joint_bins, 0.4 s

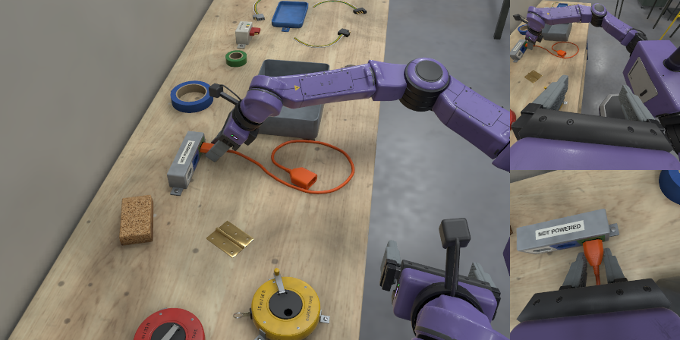R joints 112 41 67 61 72 67 11, 747 -365 19, 61 -8 -79, -14 -99 0, 34. L joints 132 65 91 102 133 95 -79, 370 137 275, -11 -85 -51, -97 19 -12, 94. Torso joints 525. Camera 524 555 827, 11 -72 -68, -99 -9 -5

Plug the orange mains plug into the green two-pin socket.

121 116 131 104 135 127 115 0 128 128 128 127 128 128 128 255 128
